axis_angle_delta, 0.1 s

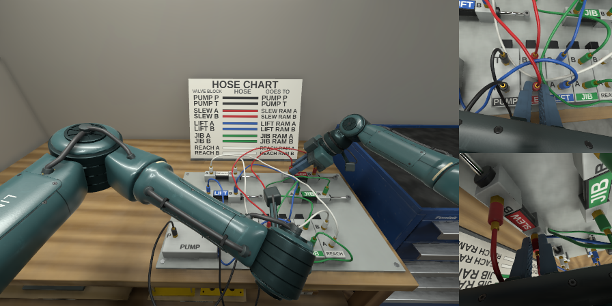R 617 -208 941, 18 58 -79, -96 27 -2, 11. L 360 -93 943, 59 -16 -79, -26 -97 0, 12. Base. Head 0 34. Camera 114 1 1343, 83 0 -56, 0 -100 0

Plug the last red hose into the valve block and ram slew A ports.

right position: 0.0 0.0 -1.7; rotation: -0.68 0.73 0.05 1.2; gripper: 0.0
left position: 0.1 0.1 -1.3; rotation: 0.30 0.95 -0.02 1.5; gripper: 0.0
base: 0.0 0.0 0.0
